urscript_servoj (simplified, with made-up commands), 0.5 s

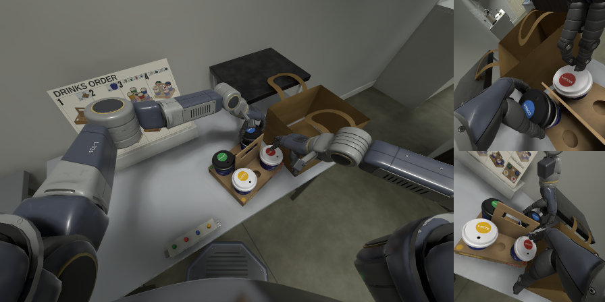R joints 74 82 -106 121 57 -47 30, 417 -200 202, 0 0 -100, 88 47 0, 96, tips 15 -12 123, 24 106 124, 7 106 125, -10 40 66, -21 39 60. L joints 4 78 -96 56 88 -43 -9, 577 -105 166, 0 1 -100, -50 87 1, 89, tips 15 7 125, 24 -97 125, 6 -98 126, -10 -41 60, -21 -40 54. Torso joints 671. Base. Head 0 56. Camera 105 -3 720, 56 0 -83, 0 -100 0
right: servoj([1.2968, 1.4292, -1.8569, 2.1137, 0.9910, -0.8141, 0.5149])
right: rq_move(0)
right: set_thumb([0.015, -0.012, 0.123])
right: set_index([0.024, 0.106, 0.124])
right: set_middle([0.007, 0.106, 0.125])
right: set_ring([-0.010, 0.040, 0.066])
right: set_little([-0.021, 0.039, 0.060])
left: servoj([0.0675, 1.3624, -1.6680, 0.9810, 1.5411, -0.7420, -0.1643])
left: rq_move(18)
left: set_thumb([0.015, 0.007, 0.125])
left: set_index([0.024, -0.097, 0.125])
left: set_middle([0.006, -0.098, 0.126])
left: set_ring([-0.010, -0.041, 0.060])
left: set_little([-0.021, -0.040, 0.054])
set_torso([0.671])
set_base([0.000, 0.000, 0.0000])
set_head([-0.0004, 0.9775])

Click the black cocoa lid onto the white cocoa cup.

right: servoj([1.2983, 1.4290, -1.8573, 2.1136, 0.9918, -0.8127, 0.5135])
right: set_index([0.024, 0.105, 0.125])
left: servoj([0.0532, 1.3310, -1.6787, 0.9561, 1.5290, -0.7043, -0.1701])
left: rq_move(58)
left: set_thumb([0.015, -0.002, 0.126])
left: set_index([0.023, -0.093, 0.126])
left: set_middle([0.006, -0.094, 0.126])
left: set_little([-0.021, -0.040, 0.055])
set_base([0.000, 0.000, -0.0001])
